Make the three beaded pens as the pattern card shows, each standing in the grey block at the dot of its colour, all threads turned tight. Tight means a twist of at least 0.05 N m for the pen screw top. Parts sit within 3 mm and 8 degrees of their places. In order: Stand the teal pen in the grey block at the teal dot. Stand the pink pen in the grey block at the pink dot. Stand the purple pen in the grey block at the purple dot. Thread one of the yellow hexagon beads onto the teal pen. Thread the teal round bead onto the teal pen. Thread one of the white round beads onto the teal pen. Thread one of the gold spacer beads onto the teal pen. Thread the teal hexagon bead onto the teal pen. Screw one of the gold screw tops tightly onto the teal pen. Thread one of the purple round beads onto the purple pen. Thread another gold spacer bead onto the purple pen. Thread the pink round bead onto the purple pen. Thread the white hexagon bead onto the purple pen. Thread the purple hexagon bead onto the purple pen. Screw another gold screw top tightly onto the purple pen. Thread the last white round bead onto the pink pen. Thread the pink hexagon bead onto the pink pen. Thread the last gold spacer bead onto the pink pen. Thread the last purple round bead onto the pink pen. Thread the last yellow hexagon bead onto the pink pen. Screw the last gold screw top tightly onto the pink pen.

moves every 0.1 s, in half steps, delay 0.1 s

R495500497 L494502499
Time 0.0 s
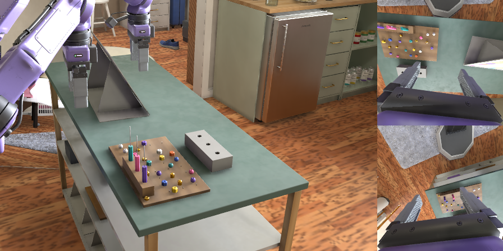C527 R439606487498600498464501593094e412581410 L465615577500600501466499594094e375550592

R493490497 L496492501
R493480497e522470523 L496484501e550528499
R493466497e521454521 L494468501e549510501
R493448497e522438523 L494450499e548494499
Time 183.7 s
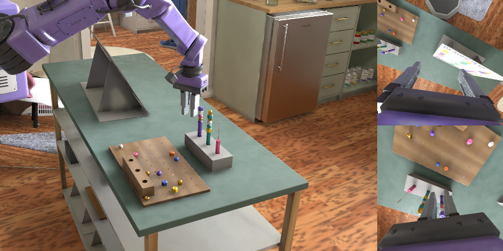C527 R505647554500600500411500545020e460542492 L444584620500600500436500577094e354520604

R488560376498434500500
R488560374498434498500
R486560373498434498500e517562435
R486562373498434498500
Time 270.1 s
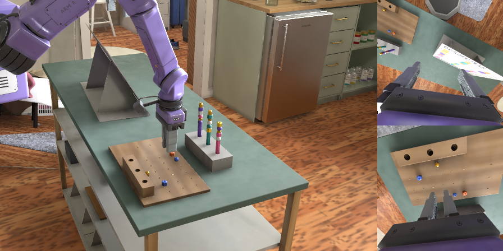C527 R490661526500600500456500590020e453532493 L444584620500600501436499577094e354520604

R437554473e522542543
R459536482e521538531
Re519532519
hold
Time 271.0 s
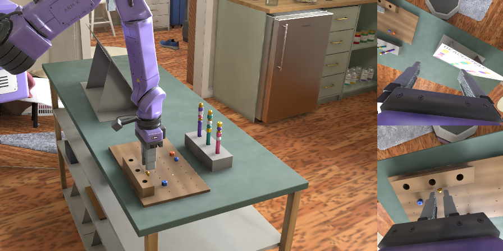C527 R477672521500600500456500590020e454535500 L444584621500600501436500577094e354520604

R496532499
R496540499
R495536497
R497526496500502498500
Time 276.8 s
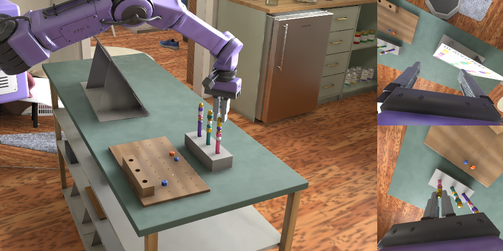C527 R529643544500600500407500538012e463549493 L444584621500600501436500577094e354520604

R478512491496546503500
R478514489496594503500e506542558
R480514487496634503500e505540564
R480514487496650503500e503540566
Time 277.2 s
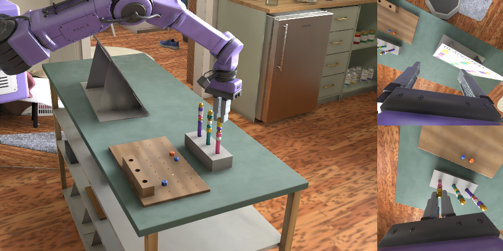C527 R529643543500600500422500563012e463549494 L444584621500600501436500577094e354520604

R480514485496654503500e502538568
R478514485496656503500e504540568
R475514483496656503500
R475514483496658503500
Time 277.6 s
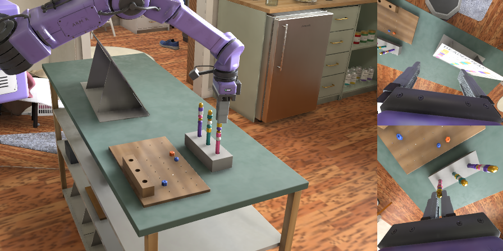C527 R529643542500600500496500600012e461546498 L444584621500600501436500577094e354520604

R475514483496658503500
R473514484497658505500
R474514486497658505500
R472512488497658505500
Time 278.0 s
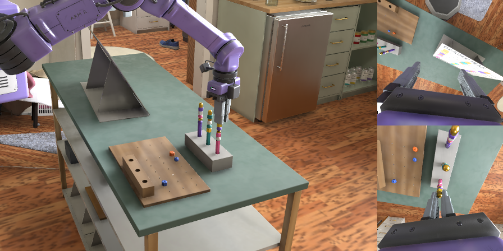C527 R529643541500600500574500568012e458544504 L444584621500600501436500577094e354520604

R472512490496658503500
R472512490496656503500
R473512492496656503500e503552552
R475512492496650503500
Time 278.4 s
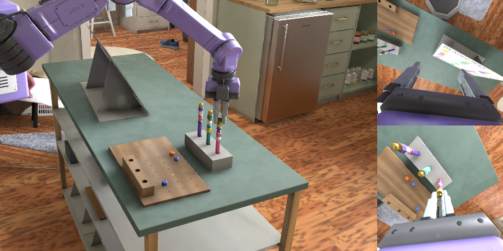C527 R528643541500600500597500477012e454542513 L444584621500600501436500577094e354520604

R477510491496610503500
hold
R480510491499526504500
hold
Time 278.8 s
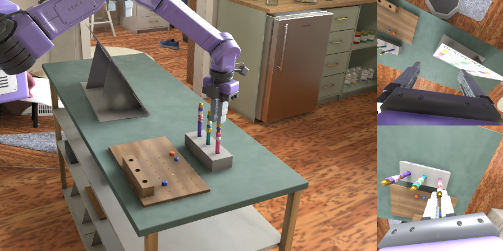C527 R527643541500600500576500435012e453542516 L444584621500600501436500577094e354520604

hold
hold
hold
R484512488499450504510
R486512488499400504500
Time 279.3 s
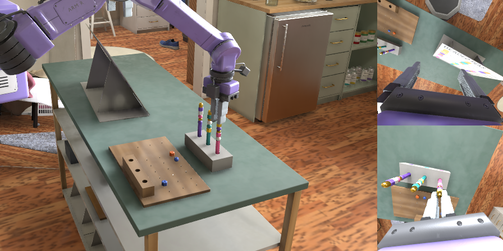C527 R527643541500600500575500434012e453542516 L444584621500600501436500577094e354520604

R486512488501360504500
R488510488501346504500
R487510492501340504500
R485510492501338504500
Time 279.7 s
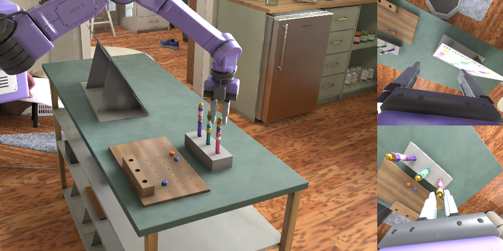C527 R528644541500600500600500490022e455542512 L444584621500600501436500577094e354520604

R481512495499338506500
R481512495499338506500
R479512497499338506500
R477512495501338506500
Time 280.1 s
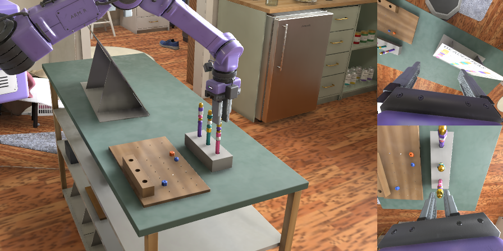C527 R529644541500600500561501579022e459544504 L444584621500600501436500577094e354520604

R475512495501338506500
R473512496501338504500
R473510496499338504500
R473510496499338504500e528568500
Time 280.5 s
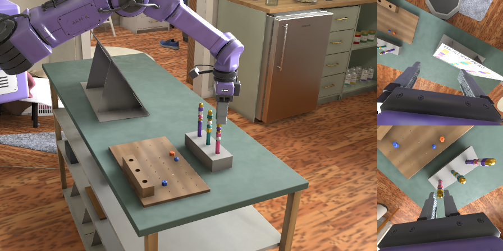C527 R529644542500600500488500599022e461545499 L444584621500600501436500577094e354520604

R473508496499338504500e528570500
R475508494499338504500
R475508494499336504500
R477508493499336504500
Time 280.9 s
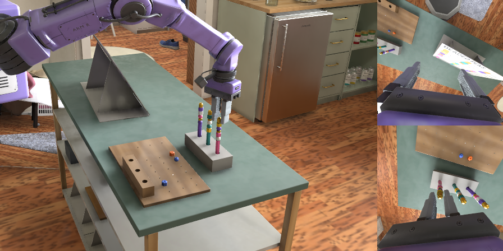C527 R528644543500600500415500553022e463548493 L444584621500600501436500577094e354520604

R477506493498336502500
R477506493500338502500
R477506491500336502500
R478506491498336502500e521566519
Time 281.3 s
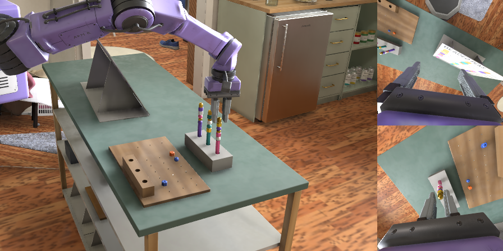C527 R528643543500600500406500467022e465552487 L444584621500600501436500577094e354520604

R480504491498336502500
R483504492498336502500
R483504494501336504500
R483504496501336504500
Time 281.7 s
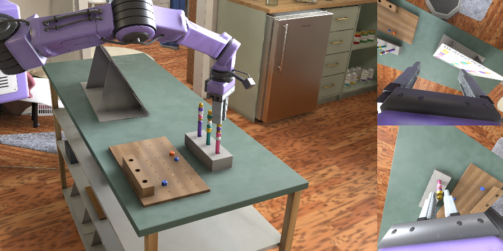C527 R528644542500600500466500406022e466557482 L444584621500600501436500577094e354520604

R483504496500336502500
R482504499500344502500
R479506497498384502500
R480504499
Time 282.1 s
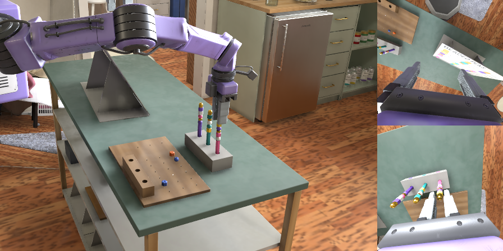C527 R528644542500600500551500414022e467561479 L444584621500600501436500577094e354520604

hold
hold
hold
R479504497
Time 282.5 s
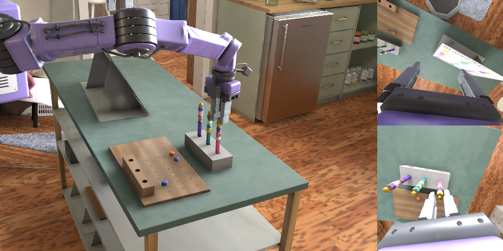C527 R528644542500600500573500432022e467562479 L444584621500600501436500577094e354520604

R479504497498522500478e509526559
R479504497498570500500e507520562
R479506497498616500500
R479506497498644500500
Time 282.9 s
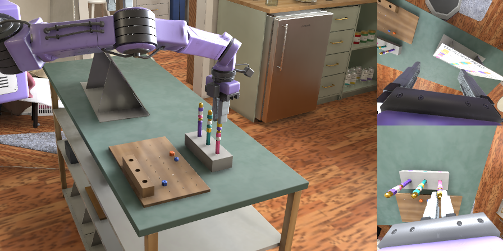C527 R528643542500600500557500418012e467562479 L444584621500600501436500577094e354520604

R479506497498654500500
R481506495496656501500
R481506495496658503500e501506577
R481506493496658503500e501508577
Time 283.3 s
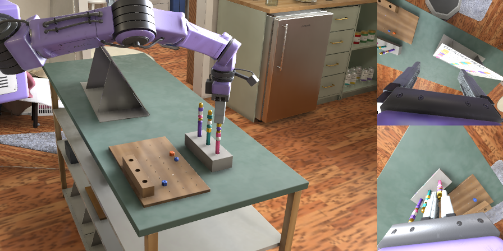C527 R528644542500600500476500403012e467558481 L444584621500600501436500577094e354520604

R481506495496658503500e501512577
R481506493496660501500e499510579
R479506493496660501500e500510581
R479508493496660501500e500514581
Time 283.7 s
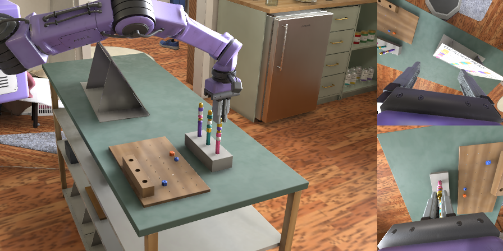C527 R528644542500600500405500469012e465552486 L444584621500600501436499577094e354520604

R479508493496658503500e500518581
R479508493496658503500e500522581
R479508493496660503500e500524581
R479510493496660503500e501528581
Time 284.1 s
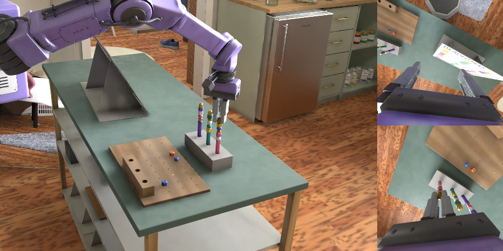C527 R528644542500600500411500545012e463549490 L444584621500600501436500577094e354520604

R479510493494660503500e500532581
R478510491494660503500
R478510491494660503500
R478510491496660503500
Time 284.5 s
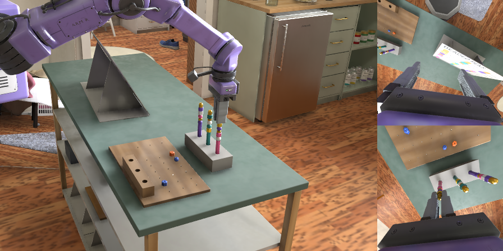C527 R528644542500600500479500598012e461546497 L444584621500600501436500577094e354520604

R476512489496660503500
R476512489496660503500
R476512489496660503500
R478512489496660503500e505554560
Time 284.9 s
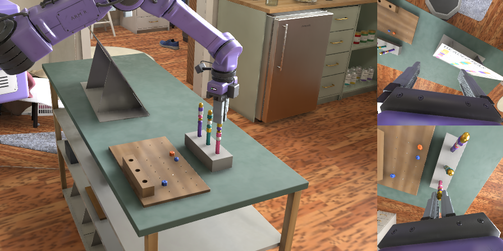C527 R528644542500600500563500578012e458543504 L444584621500600501436499577094e354520604

R478512489497660505500e506556556
R478512489497662505500e508560553
R478512489497662505500e508560553
R478512489494662503500
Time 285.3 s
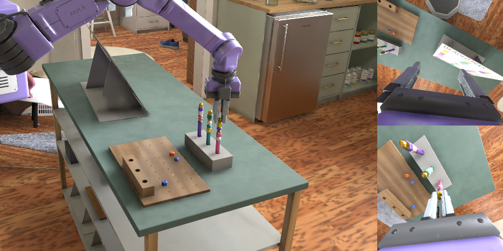C527 R528644542500600501600500500012e456543510 L444584621500600501436500577094e354520604

R478512489494636503500
R478512487497588505500
R478512487
hold
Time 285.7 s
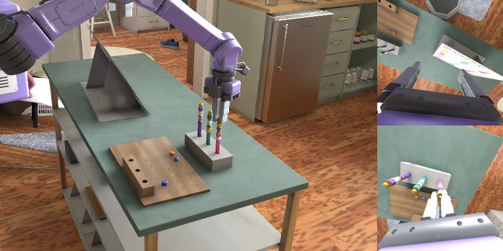C527 R528644542500600500577500437012e453543516 L444584621500600501436500577094e354520604

hold
hold
R478512487499452504510
R478512489499402504500
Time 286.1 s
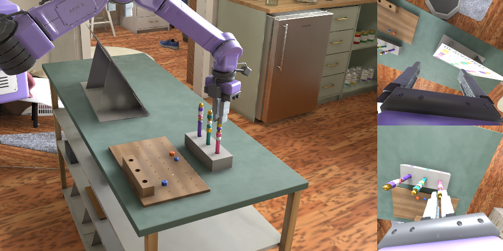C527 R528644542500600500576500435017e453544516 L444584621500600501436500577094e354520604

R478512489499360504500
R478512487499346504500
R476512487501340504500
R476512489501340506500
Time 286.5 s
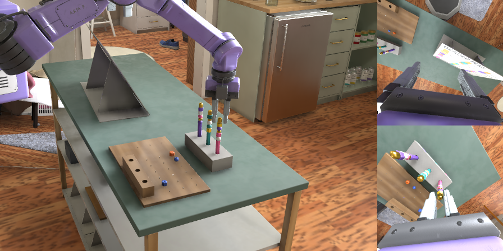C527 R528644542500600500600500501022e455543512 L444584621500600501436500577094e354520604

R476512489501338506500
R478510491499338504500
R478510491499338504500
R478510491499338504500
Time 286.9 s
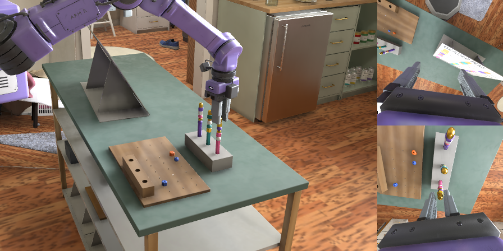C527 R528644542500600500562500579022e458543506 L444584621500600501436500577094e354520604

R477510491499338504500
R477510491499338504500
R477510491499338504500e533568491
R478510491499338504500e533572493
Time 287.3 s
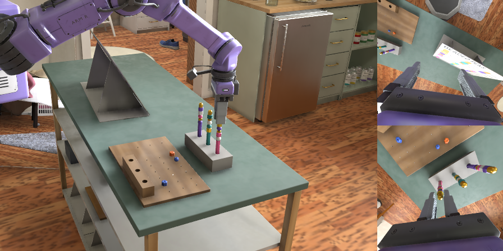C527 R528643542500600500477500597022e460544499 L444584621500600501436500577094e354520604

R478510491499338504500
R481508493499338504500
R481506493499336504500
R481506495498336502500
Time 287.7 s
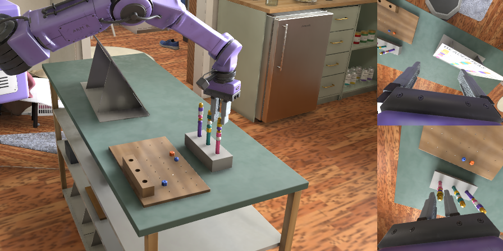C527 R528644542500600500410500543022e463548492 L444584620500600501436500577094e354520604

R479506493498336502500
R479506493498338502500
R481504495498336502500e521568519
R481504495499336504500
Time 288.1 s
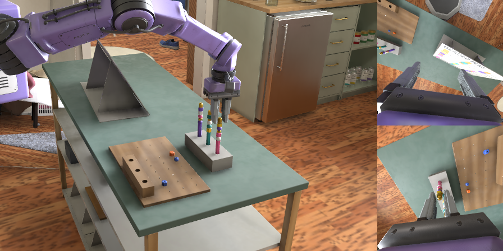C527 R528644542500600500410500457022e465552487 L444584621500600501436500577094e354520604

R481506495499336504500
R481506495501336504500
R481504497500336502500
R481504497500336502500
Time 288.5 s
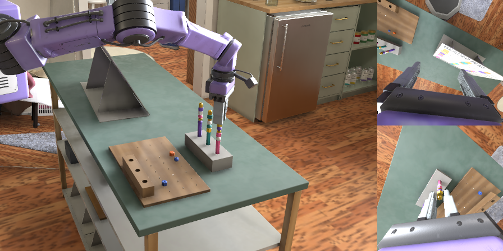C527 R528644542499600500488500401022e467558481 L444584621500600501436500577094e354520604

R479504497500336502500
R479504497500344502500e514552544
R479504497498384502500e511546547
hold
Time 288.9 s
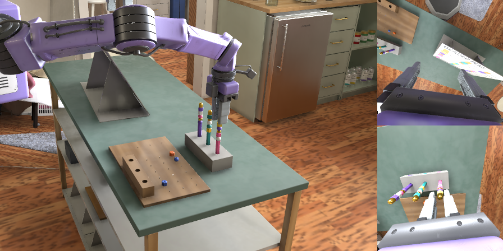C527 R528643542500600500559500420022e467561479 L444584621500600501436500577094e354520604

hold
hold
R478504499498494502500
hold
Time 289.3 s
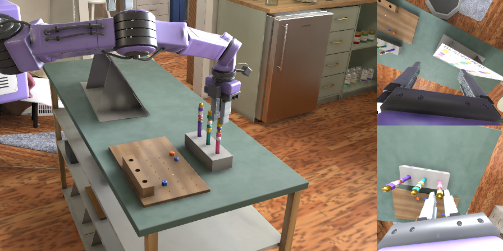C527 R528643542500600500573500432022e468563478 L444584621500600501436500577094e354520604

hold
R480506499
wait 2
R480504499498546500478
R479504497498596500500
R479504497498636500500
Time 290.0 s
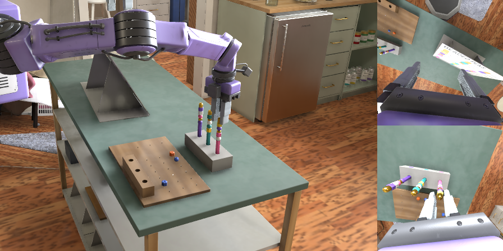C527 R528644542500600500570500428014e468563478 L444584621500600501436500577094e354520604

R479504497498652500500
R479504495496656501500e503504574
R481504495496658501500e503508574
R481504495496658501500
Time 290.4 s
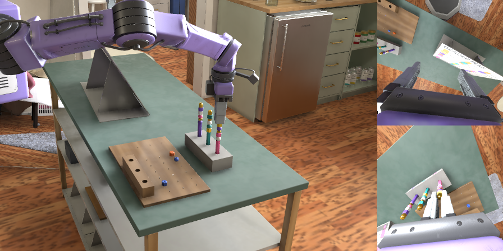C527 R528644542500600500498500400012e467559481 L444584621500600501436500577094e354520604

R481504493496658501500
R481506495496660501500
R481506493496660501500
R479506493496660503500
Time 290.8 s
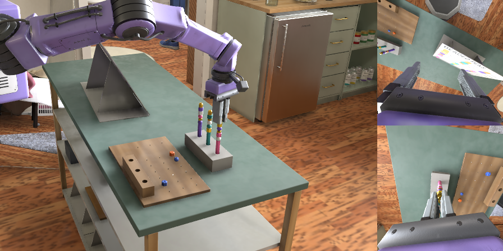C527 R528644542500600500421500439012e466554485 L444584621500600501436499577094e354520604

R479506493496658503500e499518577
R479506493496658503500e501522575
R479508493496660501500e501526575
R479508493496660501500
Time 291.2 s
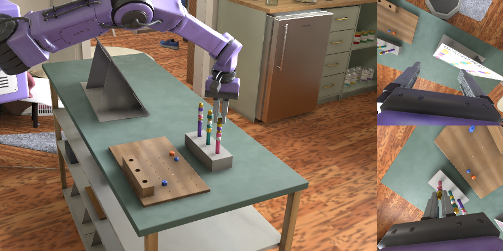C527 R528644542500600500403500524012e464550490 L444584621500600501436500577094e354520604

R478508491496660501500
R478508491496660503500
R478508491496660503500
R478510491496660503500
